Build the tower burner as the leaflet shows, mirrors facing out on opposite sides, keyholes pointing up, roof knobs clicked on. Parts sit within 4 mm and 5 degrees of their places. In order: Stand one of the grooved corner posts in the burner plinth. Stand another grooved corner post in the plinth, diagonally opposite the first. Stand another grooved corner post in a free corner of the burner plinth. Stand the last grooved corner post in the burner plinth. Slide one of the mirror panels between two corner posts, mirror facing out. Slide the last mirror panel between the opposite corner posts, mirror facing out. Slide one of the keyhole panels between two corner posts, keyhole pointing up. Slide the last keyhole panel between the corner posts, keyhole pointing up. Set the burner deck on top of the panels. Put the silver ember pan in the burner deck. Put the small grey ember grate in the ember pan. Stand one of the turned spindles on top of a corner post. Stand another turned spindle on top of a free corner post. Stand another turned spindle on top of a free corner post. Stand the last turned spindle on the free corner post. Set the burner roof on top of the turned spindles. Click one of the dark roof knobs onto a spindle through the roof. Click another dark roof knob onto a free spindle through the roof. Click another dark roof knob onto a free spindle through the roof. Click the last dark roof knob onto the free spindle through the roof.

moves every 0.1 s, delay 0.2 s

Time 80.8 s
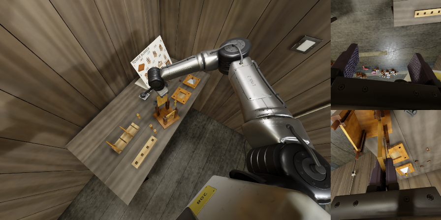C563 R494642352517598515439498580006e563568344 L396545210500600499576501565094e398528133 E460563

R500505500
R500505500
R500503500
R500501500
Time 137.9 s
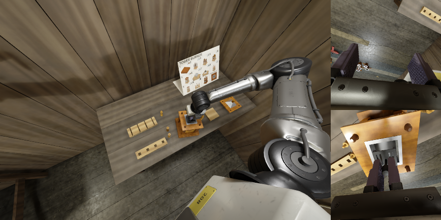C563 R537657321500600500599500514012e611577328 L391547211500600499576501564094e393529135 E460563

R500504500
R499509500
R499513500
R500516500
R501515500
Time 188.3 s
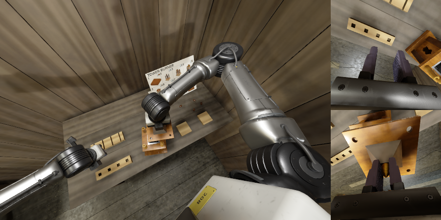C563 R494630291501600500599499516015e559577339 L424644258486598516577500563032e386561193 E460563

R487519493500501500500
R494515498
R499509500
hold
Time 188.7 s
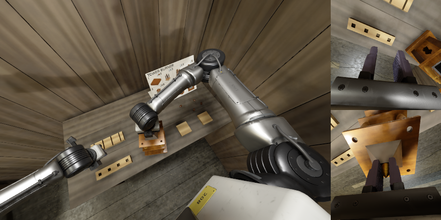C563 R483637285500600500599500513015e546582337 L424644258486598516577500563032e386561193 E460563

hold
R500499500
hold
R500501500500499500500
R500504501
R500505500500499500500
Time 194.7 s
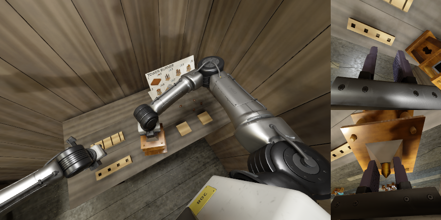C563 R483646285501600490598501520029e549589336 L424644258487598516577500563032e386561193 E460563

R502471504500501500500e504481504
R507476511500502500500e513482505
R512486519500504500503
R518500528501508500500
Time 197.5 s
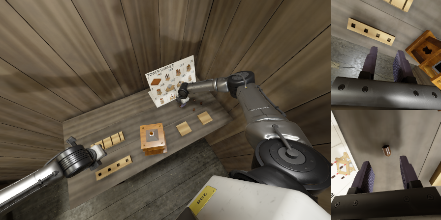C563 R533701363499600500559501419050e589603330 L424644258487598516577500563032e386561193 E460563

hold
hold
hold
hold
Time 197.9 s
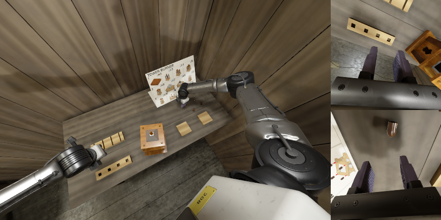C563 R533701363499600500559501419050e589604330 L424644258487598516577500563032e386561193 E460563

R503500501500502500500
R507500502500504500500
R510500503500508500500
R511500504500511500500e505496500
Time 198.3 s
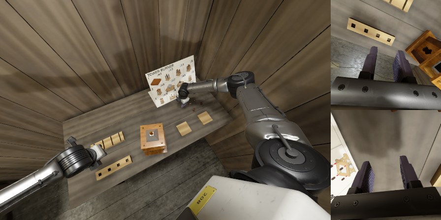C563 R534701363499600500557501418050e589604330 L424644258487598516577500563032e386561193 E460563

R512500504500514500500
R513499505500516500500
R514500504500517500500
R514500504500516500500
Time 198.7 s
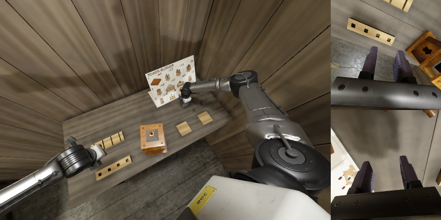C563 R539701365499600501542501409050e592602330 L424644258487598516577500563032e386561193 E460563

R513500504500515500500
R512500504500513500500
R509501503500509500500
R508500502500505500500
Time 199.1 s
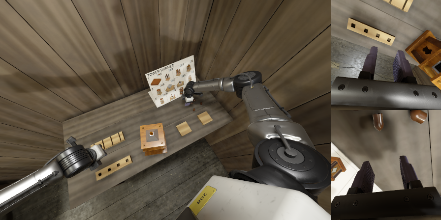C563 R544701366499600501522501402050e595602329 L424644258487598516577500563032e386561193 E460563

hold
hold
hold
hold
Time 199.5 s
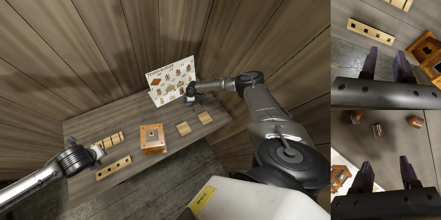C563 R548701367499600501513501401050e597602328 L424644258487598516577500563032e386561193 E460563

hold
R505500502
R510500503
R517500505
R520500506
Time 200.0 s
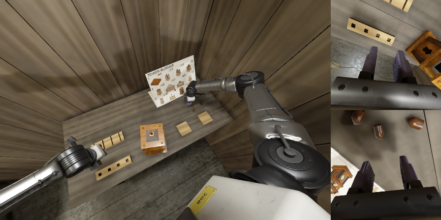C563 R549701368499600501513501401050e598602328 L424644258487598516577500563032e386561193 E460563

R518500505
R513500503500499500500
R506501501
hold
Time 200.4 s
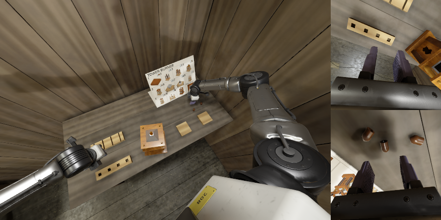C563 R557701370499600501513501401050e601601327 L424644258487598516577500563032e386561193 E460563

hold
hold
R499506500500500499493
R499514499500500499486
R499523499e486512501
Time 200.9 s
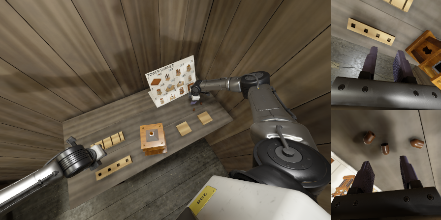C563 R557701370499600501514501401050e602601327 L424644258487598516577500563032e386561193 E460563

R500528499
R500524500
R500517499
hold
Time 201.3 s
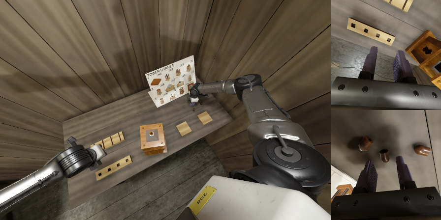C563 R557708370500600501514501401039e596606327 L424644258487598516577500563032e386561193 E460563

R500502501
R500500501500500500500
R500500500500500500464
hold
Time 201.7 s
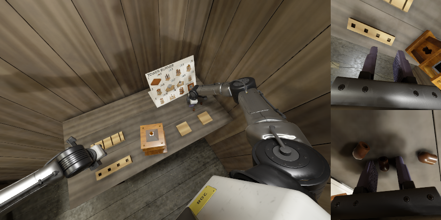C563 R557714370500600501514501401036e594609326 L424644258487598516577500563032e386561193 E460563

hold
hold
hold
hold
hold
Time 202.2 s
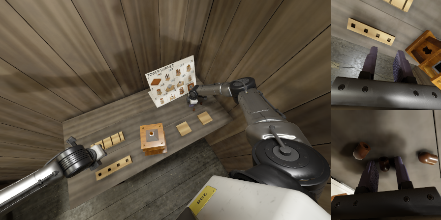C563 R557714369500600501514501401028e594609326 L424644258487598516577500563032e386561193 E460563

hold
hold
hold
R500493500
R498484499499500500500
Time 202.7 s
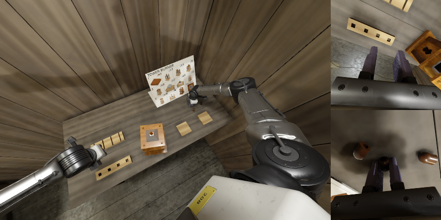C563 R557714370500600501514501401016e594609326 L424644258487598516577500563032e386561193 E460563

R494471495498498502500
R487462490496497504500
R481459484493494507500
R475463479490492510500
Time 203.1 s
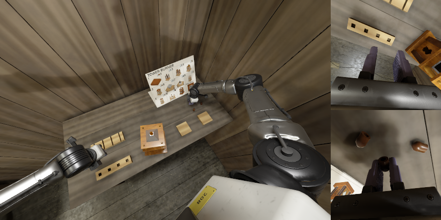C563 R555705368498600499515499401016e598605327 L424644258487598516577500563032e386561193 E460563

R472468477488491512500e509486500
R472472476488491513500e505490501
R472474476489491513500
R471477475489490512500
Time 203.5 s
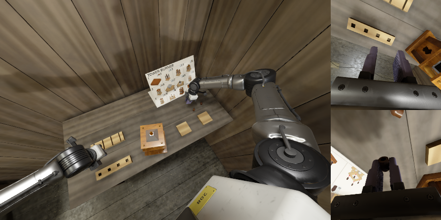C563 R545690359485597484528489405016e604597327 L424644258487598516577500563032e386561193 E460563

R471478475488490512500
R470478475488491512500
R471478475489491512500
R471478474489490512500
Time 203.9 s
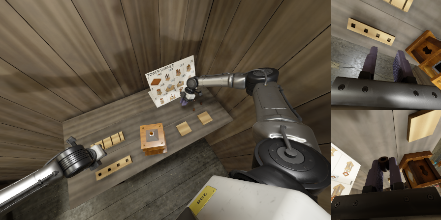C563 R533679349471589465544480412016e605595327 L424644258487598516577500563032e386561193 E460563

R471478475489490512500
R471478475488491512500
R471478475489491512500e487505504
R472478475489491512500
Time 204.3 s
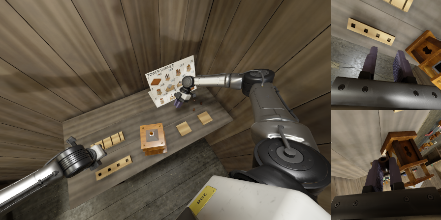C563 R520670338463576447560476423016e602597328 L424644258487598516577500563032e386561193 E460563

R472477475489491512500
R472478475489491512500
R472477476489490512500
R473477476489490512500
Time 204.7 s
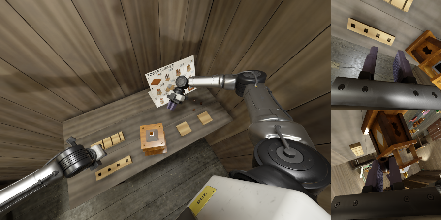C564 R504659327459559430573476437016e593599330 L421643258487598516577500563032e382560194 E460563

R473477476489491512500
R473478475488491512500
R473478476489491512500e474511501
R473477476489491512500e473510501
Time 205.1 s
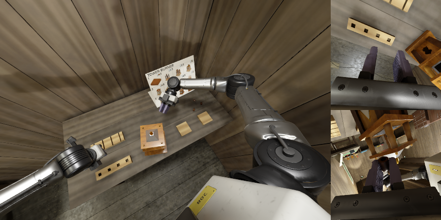C564 R493649317461539416585481452016e585604330 L421643258487598516577500563032e382560194 E460563

R473478476489490511500
R472481475489490511500
R469484473490492511500e467524490
R469489473491493510500
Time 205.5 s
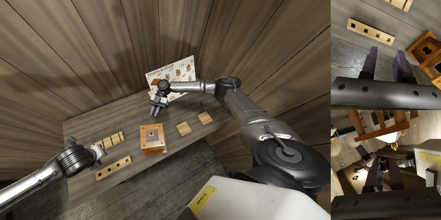C564 R481640306469518406594490467016e573610330 L421643258487598516577500563032e382560194 E460563

R474501477494495507500
R480510483496497504500e476523485
R489516490e485521486
R495516495499499501500
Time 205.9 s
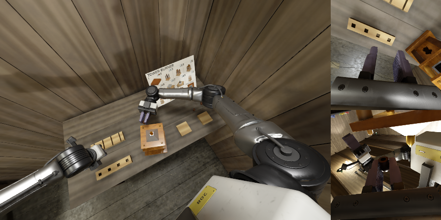C563 R472638295477504403597499477016e562620326 L424644258486598516577500563032e386561193 E460563

R499509500
hold
R501501500
hold
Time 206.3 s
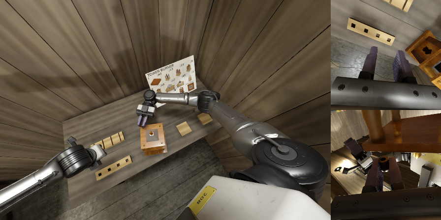C563 R470643294479502402598500479016e558626321 L424644258487598516577500563032e386561193 E460563

R500501500
R499502500
R499504499501500499500
R500505499
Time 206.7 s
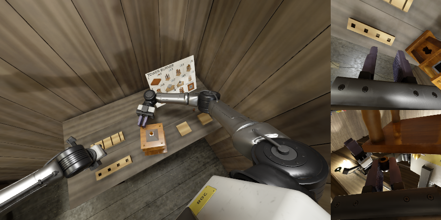C563 R470644293479502402598500479016e558626321 L424644258487598516577500563032e386561193 E460563

R500505500
R500504500
R500503500
R500503500
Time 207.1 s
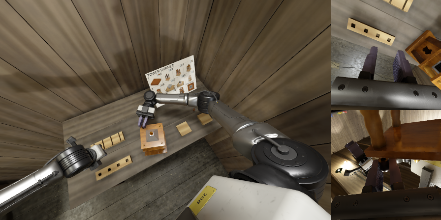C563 R470646293479503402598499479016e557626321 L424644258487598516577500563032e386561193 E460563

R500503500
R500505500
R500500500
hold
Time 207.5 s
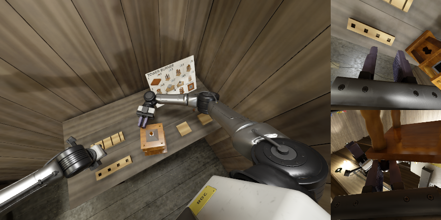C563 R470646293479502402598500479016e557627321 L424644258487598516577500563032e386561193 E460563

hold
R500500500
hold
hold
R500498500
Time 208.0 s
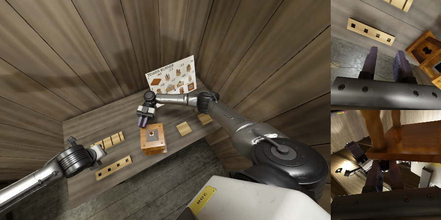C564 R466645294478503402598499478016e554625321 L421643258487598516577500563032e382560194 E460563

R500495500
R500493499
R500494499
hold
hold
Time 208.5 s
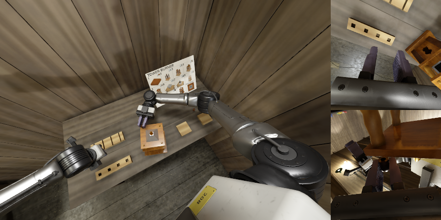C563 R470644293479503402598499479016e558626321 L424644258487598516577500563032e386561193 E460563

hold
R500501499
R500503499501500500500
R500505499
R500505499
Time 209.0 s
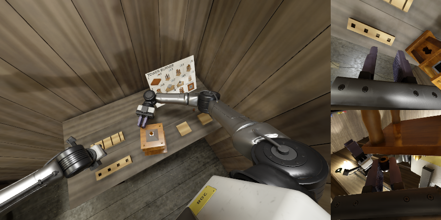C563 R470644293479503402598499479016e558626321 L424644258487598516577500563032e386561193 E460563

R500504499
R500504500
hold
R500503500
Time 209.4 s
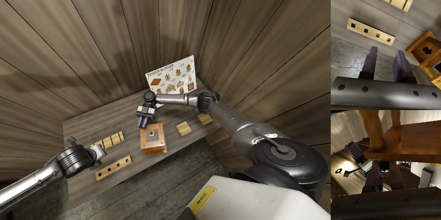C563 R470646292479504402598500479016e558626321 L424644258487598516577500563032e386561193 E460563

R500503500
R500504500
R500504500
R500504500
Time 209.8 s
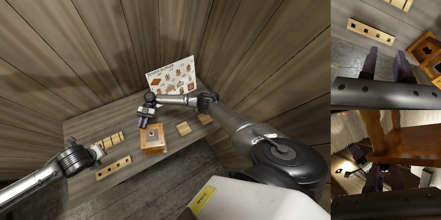C563 R470647293479504402598500479016e557627320 L424644258487598516577500563032e386561193 E460563

R500503500
hold
hold
R500503499
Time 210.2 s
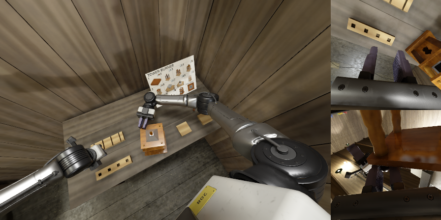C563 R469648293479503402598500479016e557627320 L424644258487598516577500563032e386561193 E460563

R500504499
R501506499
R501506499
hold
R501506499
R501504499
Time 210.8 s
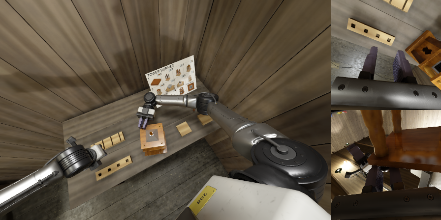C563 R469649293479503402598500479016e556628319 L424644258487598516577500563032e386561193 E460563

R501501499
hold
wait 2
R501501500500499500515
hold
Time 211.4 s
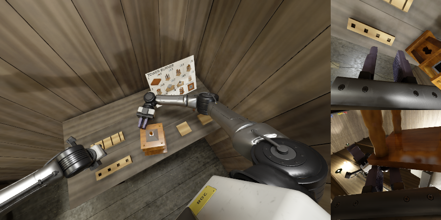C564 R466647293478504402598500478016e553627320 L421643258487598516577500563032e382560194 E460563

hold
hold
hold
hold
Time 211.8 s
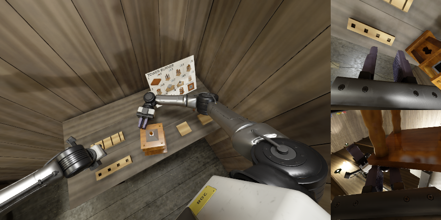C563 R469649293479503402598500479017e556628320 L424644258487598516577500563032e386561193 E460563

hold
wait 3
R501496505
R503492513501500500500
R509489525502500500500
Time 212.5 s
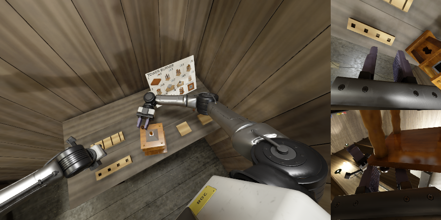C563 R469649293479504402598500479031e556628320 L424644258487598516577500563032e386561193 E460563

R515489533504499501500
R524497538508496502500
R530505538512494503504e510481513
R532512534514493504500
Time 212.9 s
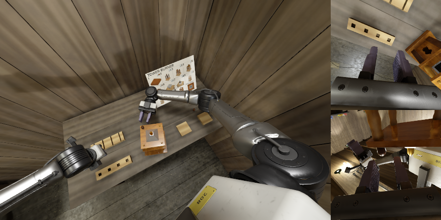C563 R473645302480507402598501480031e558624323 L424644258487598516577500563032e386561193 E460563

R531516530516492504507
R531519526516492504500
R531520525516492504510
R532521525516492504500
